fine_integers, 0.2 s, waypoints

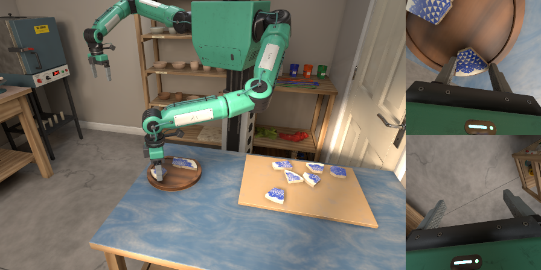R 421 -573 240, 0 0 -100, 0 100 0, 110. L 692 77 46, -1 0 -100, 68 73 0, 62. Base. Camera 1214 635 611, -72 -50 -48, -56 83 -1
42090,-57253,23983,-12,-31394,-31,11000,69182,7697,4604,-11471,-29161,0,6200,0,0,0

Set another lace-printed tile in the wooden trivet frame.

42105,-57283,23968,-8,-31405,-16,11000,69194,7667,4037,-11480,-29153,-5,5610,-2,-8,-3
